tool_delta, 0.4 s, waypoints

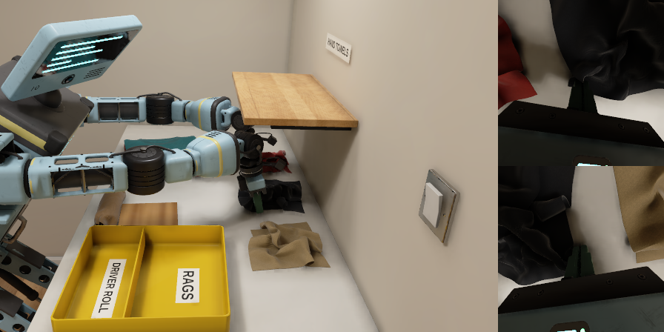R 64 646 1178, 22 97 6, 19 1 -98, 3. L 34 640 1362, 11 99 -3, -28 0 -96, 2. Base. Camera 661, 2 40 92, 100 -5 0

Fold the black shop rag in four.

R499499504500500500497 L500500500500500500498
